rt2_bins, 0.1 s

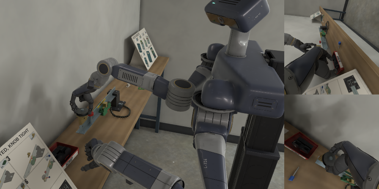R 596 26 181, -1 0 -100, 100 1 -1, 43, tips 15 16 124, 24 75 126, 6 73 125, -10 42 56, -22 41 51. L 468 248 113, 71 1 -71, -4 100 -3, 20, tips 15 -22 124, 15 -71 125, 6 -43 74, -10 -40 66, -21 -39 60. Base. Camera 133 860 721, 21 -87 -44, -96 -26 5

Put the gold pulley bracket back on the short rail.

0 129 128 126 128 128 128 181 128 128 128 128 128 128 128 128 128 128 128 128 128 128 128 128 128 128 128 128 128 202 128 128 128 128 128 128 128 128 128 128 128 128 128 128 128 128 128 128
